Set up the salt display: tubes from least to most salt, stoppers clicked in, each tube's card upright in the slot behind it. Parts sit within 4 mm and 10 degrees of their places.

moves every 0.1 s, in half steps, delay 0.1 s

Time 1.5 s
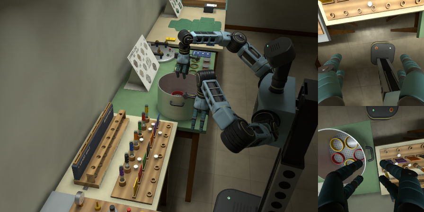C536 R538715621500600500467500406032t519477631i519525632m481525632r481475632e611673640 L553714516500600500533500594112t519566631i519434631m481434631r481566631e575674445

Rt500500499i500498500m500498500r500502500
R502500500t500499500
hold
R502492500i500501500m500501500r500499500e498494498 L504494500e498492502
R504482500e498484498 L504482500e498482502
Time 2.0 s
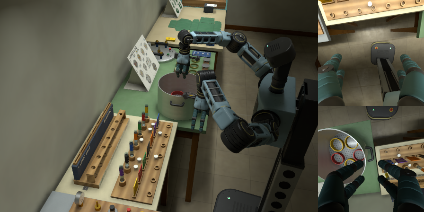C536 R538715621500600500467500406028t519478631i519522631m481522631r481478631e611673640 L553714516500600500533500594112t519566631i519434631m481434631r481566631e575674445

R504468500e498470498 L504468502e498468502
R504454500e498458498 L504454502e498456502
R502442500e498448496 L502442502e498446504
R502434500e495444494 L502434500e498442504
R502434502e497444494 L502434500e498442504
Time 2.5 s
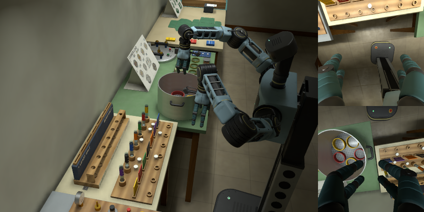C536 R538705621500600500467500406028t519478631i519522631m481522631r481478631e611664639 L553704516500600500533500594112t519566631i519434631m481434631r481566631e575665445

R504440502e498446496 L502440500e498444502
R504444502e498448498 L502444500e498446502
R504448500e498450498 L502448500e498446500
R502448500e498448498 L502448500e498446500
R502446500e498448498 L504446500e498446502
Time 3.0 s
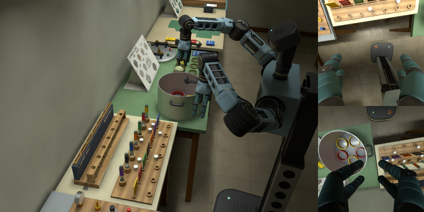C536 R538695621500600500467500406028t519478631i519522631m481522631r481478631e611655639 L553693516500600500533500594112t519566631i519434631m481434631r481566631e575656445

R502444500e498448498 L504444500e498446502
R504444500e498448498 L504444500e498446502
R504446500e498448498 L502446502e498446502
R504448502e498448498 L502448502e498446502
R504446502e498448498 L502448502e498446502
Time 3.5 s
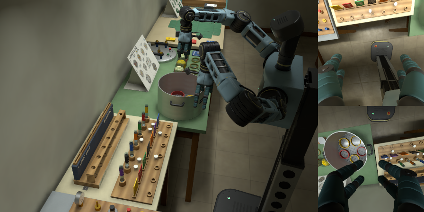C536 R538683621500600500467500406028t519478631i519522631m481522631r481478631e611643639 L553682516500600500533500594112t519566631i519434631m481434631r481566631e575644445

R502446502e498448498 L504448500e498446502
R504444500e498448498 L504444500e498446502
R504448500e498450498 L504446500e498446502
R504452500e498452500 L502450500e498448502
R502460500e498454502 L502460500e498452500
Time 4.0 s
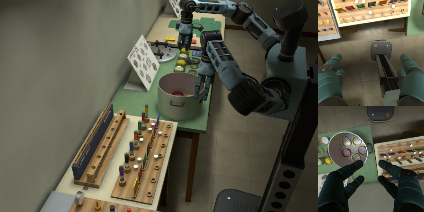C536 R538672621500600500467500406028t519478631i519522631m481522631r481478631e611632639 L553671516500600500533500594112t519566631i519434631m481434631r481566631e575633445

R502474500e498466502 L502474500e498464500
hold
hold
hold
hold
R504496500 B502501504
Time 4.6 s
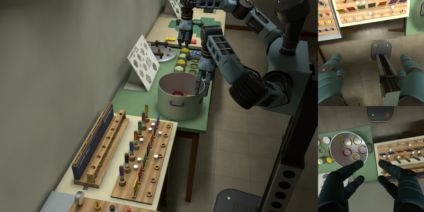C536 R538668621500600500467500406028t519478631i519522631m481522631r481478631e611626640 L553667516500600500533500594112t519566631i519434631m481434631r481566631e575626445

B506503512
L502498500 B511507522
B516510531
B521513541
B525515550
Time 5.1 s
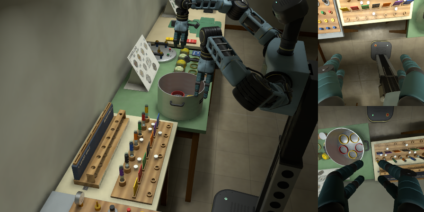C536 R529668614500600500472500404028t519478631i519522631m481522631r481478631e600626636 L550666510500600500528500596112t519566631i519434631m481434631r481566631e576626439

B528518557
B532520564
B535522570
B537524575
B538526578
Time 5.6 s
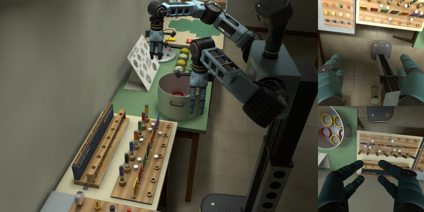C536 R497668579500600500494500400028t519478631i519522631m481522631r481478631e562626617 L541666483500600500506500600112t519566631i519434631m481434631r481566631e582626420

B539526580
B539526581
B540526581
B539526580
B538525578
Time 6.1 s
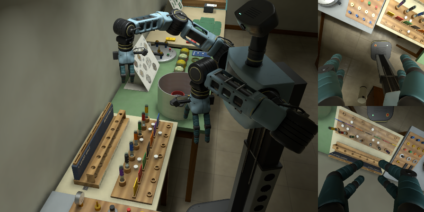C536 R468668523500600500524500403028t519478631i519522631m481522631r481478631e520625579 L538667444500600500476500597112t519566631i519434631m481434631r481566631e597626396

B536524574
B534522568
B531520562
B527517555
R503498508 B523515547
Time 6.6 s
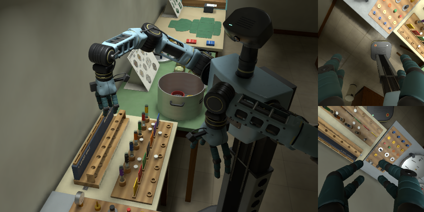C536 R458668462500600501551500414028t519478631i519522631m481522631r481478631e489625528 L547667406500600500449500586112t519566631i519434631m481434631r481566631e618626377

B519512538
B515509529
B510505520
B505502510
hold
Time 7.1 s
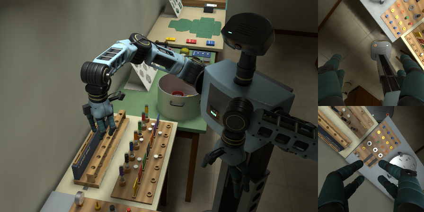C536 R458668439500600501560501420028t519478631i519522631m481522631r481478631e483625511 L554667393500600500440500580112t519566631i519434631m481434631r481566631e626626373

hold
hold
hold
hold
hold
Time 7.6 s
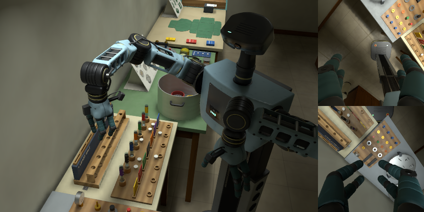C536 R458668439500600500560500420028t519478631i519522631m481522631r481478631e483625510 L554666394500600500440500580112t519566631i519434631m481434631r481566631e626626373

hold
hold
hold
R501502506
R495510511498500498500
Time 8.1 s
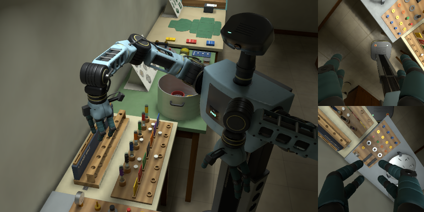C536 R458668439500600500560500420028t519478631i519522631m481522631r481478631e483625510 L554666393500600500440500580112t519566631i519434631m481434631r481566631e626626373

R486524522497500494500
R476540537495500488500
R466556554492500485500e470546554
R460574573488500483500e464560572
R456590591486502481500e466572594
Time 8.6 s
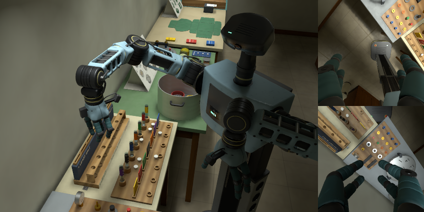C536 R454675445507600497560493420028t519478631i519522631m481522631r481478631e478632519 L554667393500600500440500580112t519566631i519434631m481434631r481566631e626626372

R457604609484504480500e474580613
R463614625482506480500e485584624
R473620640480508482500e503586638
R485622657482512486500e524588650
R495622674483512492500e547582656
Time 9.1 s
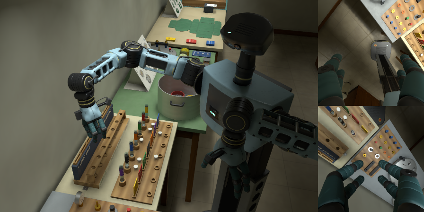C536 R447696465519597485556477420028t519478631i519522631m481522631r481478631e475646540 L553666393500600500440500580112t519566631i519434631m481434631r481566631e626627372

R503624693488510499500
R511624712495504507500
R526618724502500514500
R543602727508496517500
R558580719512494519500e636490606 Le496498500
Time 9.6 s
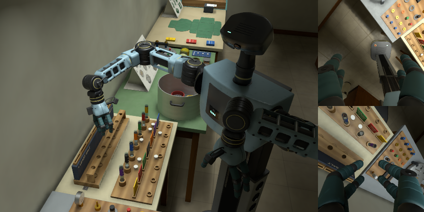C536 R448724511516596476552471420028t519478631i519522631m481522631r481478631e497660579 L553666394500600500440500580112t519566631i519434631m481434631r481566631e626626372

R569558708518492518500e638472586
R573536691522492518500e632454564
R573518671524490516500e617450544
R570504647524490514500e608446529
R563494622521490510500
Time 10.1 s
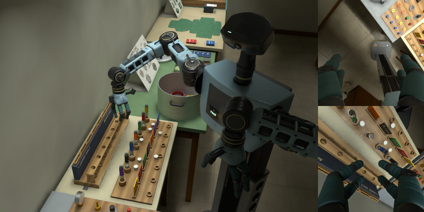C536 R460735549506599487559486421028t519478631i519522631m481522631r481478631e520654591 L554666394500600500440500580112t519566631i519434631m481434631r481566631e626626373

R552490595519492508500
R542490568515494504500
R527492543510496503500
hold
hold
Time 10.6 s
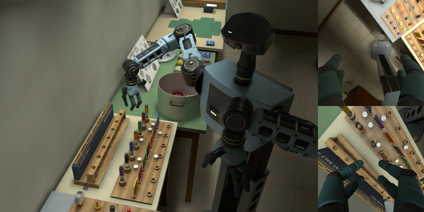C536 R471734569500600499564499423028t519478631i519522631m481522631r481478631e536646593 L554666394500600500440500580112t519566631i519434631m481434631r481566631e626626373

R502498502
L502500500
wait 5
R504500498
hold
hold
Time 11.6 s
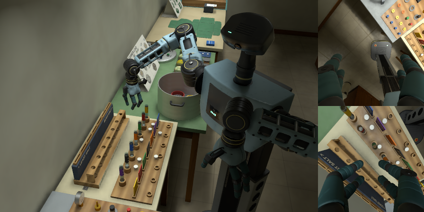C536 R471733570500600500564500423028t519478631i519522631m481522631r481478631e536646593 L553666394500600500440500580112t519566631i519434631m481434631r481566631e626626373

hold
R508480503
R517472508500498500500
R536508516
R551560521
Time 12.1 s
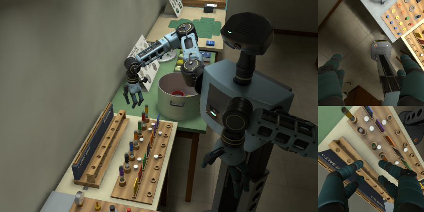C536 R473731571500600500565500424028t519478631i519522631m481522631r481478631e539644593 L553667394500600500440500580112t519566631i519434631m481434631r481566631e625626373

R557604526500498500500
R555618524e488514503
R540606518e474522503
R523584510e472524503
R513552505
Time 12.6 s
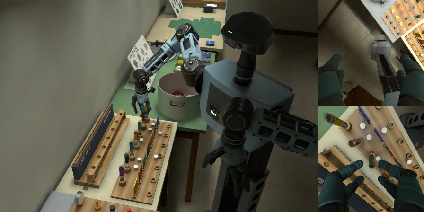C536 R483753575500600500565500424028t519478631i519522631m481522631r481478631e537647594 L553666394500600500440500580112t519566631i519434631m481434631r481566631e626626372

hold
hold
hold
hold
hold
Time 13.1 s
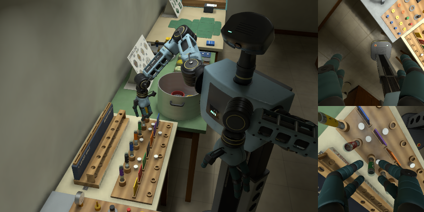C536 R483756575500600500565500424028t519478631i519522631m481522631r481478631e535648594 L554666394500600500440500580112t519566631i519434631m481434631r481566631e626626372

R500516498
R500534498
R502546498
R502548500
R502536500
R502524500t500505500i500495500m500495500r500505500
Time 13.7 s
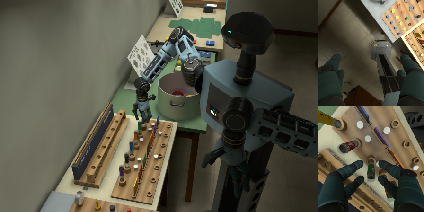C536 R483764575500600500565500424028t519478631i519522631m481522631r481478631e529651593 L553666394500600500440500580112t519566631i519434631m481434631r481566631e626626372

hold
R502506500t500505500i500495500m500495500r500505500
R502502500t500501500i500499500m500499500r500501500
R502496500t500505498i500494498m500494498r500506498
R502478500t500501500i500499500m500499500r500501500
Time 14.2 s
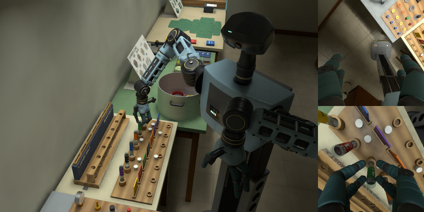C536 R483766575500600500565500424019t519483631i519518631m481518631r481482631e528652593 L554666394500600500440500580112t519566631i519434631m481434631r481566631e626626372

R502458500t500503499i500495499m500495499r500505499e533486505
R502434500t500505498i500492497m500491497r500509497e549478505
R502416496t500507497i500489496m500487495r500513495e559472504
R497396488
R487384475t500495503i500506503m500500501r500500501
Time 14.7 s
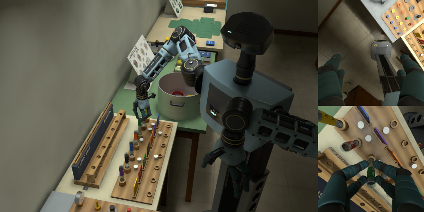C536 R483755574500600500565500424001t519490628i519508628m481516630r481484630e537647594 L553667394500600500440500580112t519566631i519434631m481434631r481566631e625626373

R471390453t500494503
R456406430500498500500
R440434408e445514498
R432460395498496500500e421530496
R425480387m500498499r500502499
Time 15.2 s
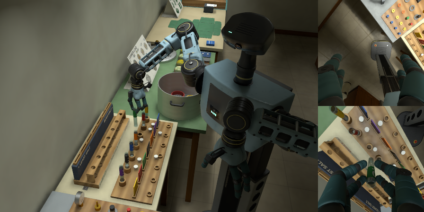C536 R475735562500600501566501425013t519485631i519515631m481517632r481483632e533646593 L554666394500600500440500580112t519566631i519434631m481434631r481566631e626626373

R425492385m500497499r500503499
R425498385500498500500
R427498385
R429498385m500497499r500503499
R429498385498498502500
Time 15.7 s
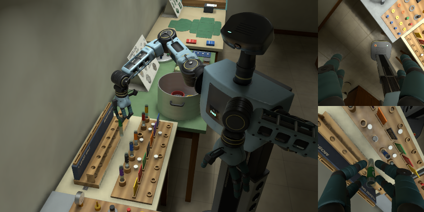C536 R460734541501600501567500426014t519485631i519515631m481517632r481483632e513652588 L553666394500600500440500580112t519566631i519434631m481434631r481566631e626626372

R429498385m500496499r500504499
R427498385498496502500
R427500385
R427502387
R432518395e427530399
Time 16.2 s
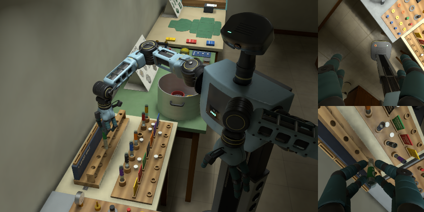C536 R444734517501600500569500427014t519485631i519515631m481516631r481484631e492662574 L553666394500600500440500580112t519566631i519434631m481434631r481566631e626626372

R442538408500498502500m500496499e441528404
R459552436
R480556468r500505498
R495540490m500495498
R500522502
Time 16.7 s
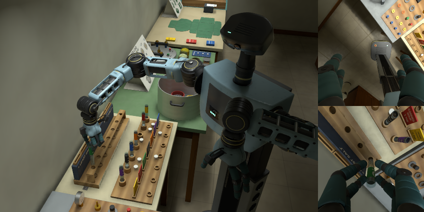C536 R432743499501600501569500428014t519485631i519515631m481516632r481484631e480669555 L553667393500600500440500580112t519566631i519434631m481434631r481566631e626626372

hold
hold
hold
R502498500
hold
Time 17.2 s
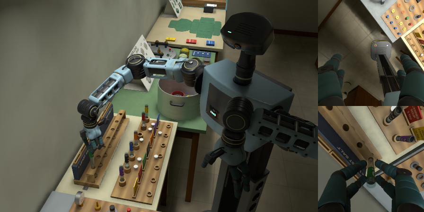C536 R432745499500600500569500428014t519485631i519515631m481516631r481484631e480669555 L553667394500600500440500580112t519566631i519434631m481434631r481566631e626626373

R502502502m500495498
R502508502r500505498
R502518502
R502524502r500506498
R502536502m500494499
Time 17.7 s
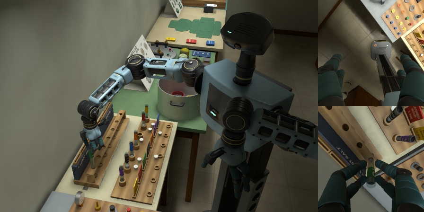C536 R432747499500600500569500428014t519485631i519515631m481516631r481484631e480670555 L554666394500600500440500580112t519566631i519434631m481434631r481566631e626626373

R502552502r500506499
R502560500
R500556502m500494498
R502544500498500500500
R502534502
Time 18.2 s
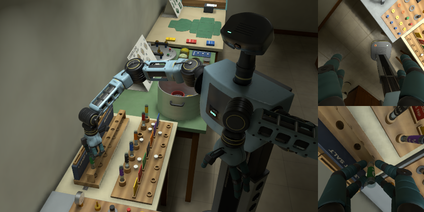C536 R432758499501600500569500428014t519485631i519515631m481516632r481484632e479674552 L553667394500600500440500580112t519566631i519434631m481434631r481566631e626626373

R504524502
Rr500507498
R502504500t500493500i500507500m500502498r500499498
R502498500m500503498r500498498
R502486500t500494500m500504498r500496498
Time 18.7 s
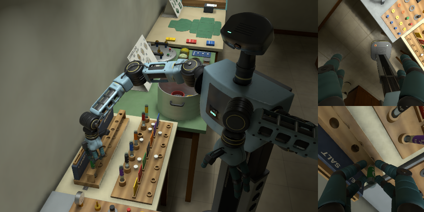C536 R432762499500600500569499428020t519482631i519518631m481517631r481483631e479675551 L554666394500600500440500580112t519566631i519434631m481434631r481566631e626626373

R502466502i500503500m500504499r500496499
R508438499m500504501r500496501
R522412496r500497501
R549414491
R585438483500504500500
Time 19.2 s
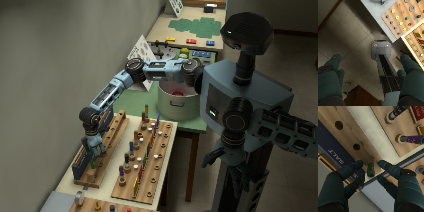C536 R433753499500600500569500428028t519478631i519522631m481522630r481479630e480672554 L553667394500600500440500580112t519566631i519434631m481434631r481566631e626626373

R612472478500506500500
R626498474
R628518474500506498500
R626532474500506498500
R604542479
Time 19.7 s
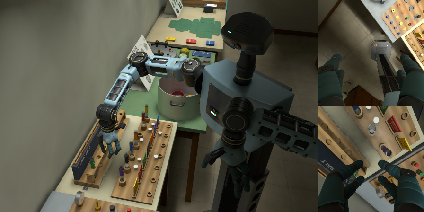C536 R456748494499600500567500425028t519478631i519522631m481523631r481478631e484669562 L554666394500600500440500580112t519566631i519434631m481434631r481566631e626626372

R569550487
R536544494
R516530498
hold
hold
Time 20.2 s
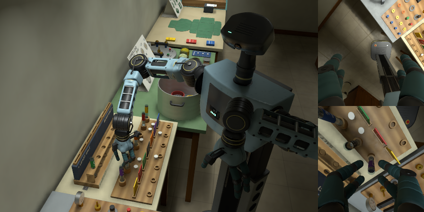C536 R467756491500600500565500424028t519478631i519522631m481523631r481478631e484672561 L553667393500600500440500580112t519566631i519434631m481434631r481566631e626626372

hold
hold
R500516502500502500500e495500490
R500534502
R500546502
R502546502
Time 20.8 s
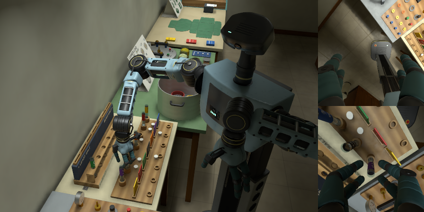C536 R467760492500600500565500424028t519478631i519522631m481523631r481478631e483673559 L554666393500600500440500580112t519566631i519434631m481434631r481566631e626626372

R502536502
R502524502500500500500t500505500i500494500m500496501r500504501
R502512500
R502506500t500505500m500496500r500504500
Rt500501500i500498500m500498500r500501500
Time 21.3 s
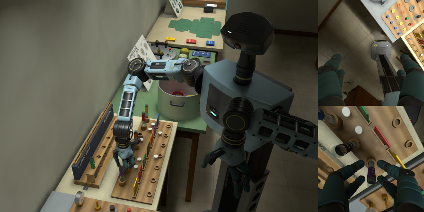C536 R467766492500600500565500424020t519482631i519518631m481520631r481481631e482675557 L554667394500600500440500580112t519566631i519434631m481434631r481566631e626626372

R502496502t500504499i500493498m500493498r500507498
R502478502t500502500i500499500m500497500r500503500
R502456502t500503499i500495498m500495498r500505498
R500428502t500504498i500492497m500491497r500509497
R494408505t500499500i500502500m500498500r500501500
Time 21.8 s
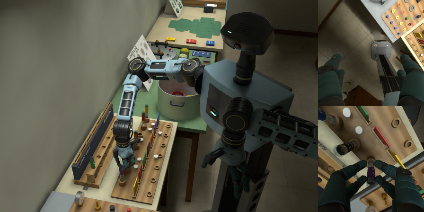C536 R467764492500600500565500424012t519485631i519514631m481517631r481483631e483674559 L553667393500600500440500580112t519566631i519434631m481434631r481566631e626626372

R480394518t500498501
R461388532i500506502
R435402553500498500500r500502500
R415424570502496500500i500501501
R400450583502494500500m500497500
